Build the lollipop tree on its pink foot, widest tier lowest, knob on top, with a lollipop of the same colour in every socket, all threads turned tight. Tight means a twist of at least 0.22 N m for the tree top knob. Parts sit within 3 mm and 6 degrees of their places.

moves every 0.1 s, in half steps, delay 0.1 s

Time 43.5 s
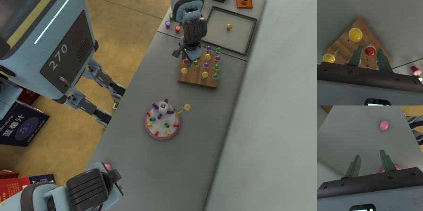C571 R458650234500600499437500578050e385590208 L529678366500600500455500589038e500610436

hold
hold
L500502500500500500482
hold
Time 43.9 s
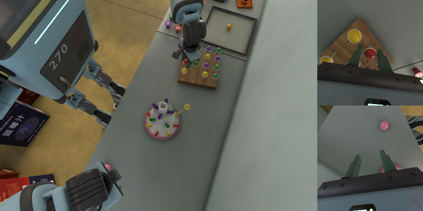C571 R458650234500600499437500578050e385590208 L529679365501600500455500589030e500611436

hold
hold
L500494500
L499470502500500500494
L496442499
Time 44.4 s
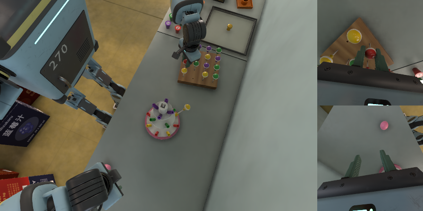C571 R458650234500600499437500578050e385590208 L529677366501600500455500589025e500610436

L484430492495500504500
L470436480488500507500
L455464459482500510500
L447490439474500514500
